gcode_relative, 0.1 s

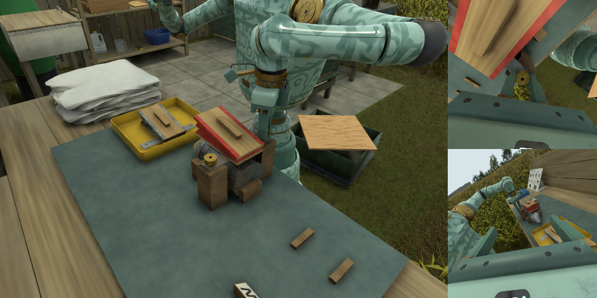R 402 -57 1237, 5 98 -21, 99 -8 -13, 110. L 356 439 1033, 1 -1 -100, -73 -69 0, 27. Base. Camera 683 891 1397, -35 -71 -61, -90 44 0

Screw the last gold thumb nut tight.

T2 G91 G1 X0.4 Y-0.2 Z-0.1 A0.2 B0.1 C-6.4 S16.3
